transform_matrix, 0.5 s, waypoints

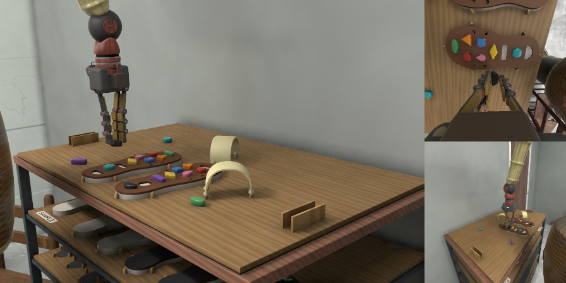R 447 -113 92, 1 0 -100, -100 -1 -1, 19. Base. Camera -279 -1153 369, 71 67 -24, 68 -73 -3
matrix: 0.013 -1.000 0.007 0.447 -1.000 -0.013 0.003 -0.113 -0.003 -0.007 -1.000 0.092; gripper: 0.019
base: 0.000 0.000 0.000

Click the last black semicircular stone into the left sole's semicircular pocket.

matrix: -0.104 -0.995 0.003 0.357 -0.995 0.104 -0.003 -0.166 0.003 -0.004 -1.000 0.072; gripper: 0.009
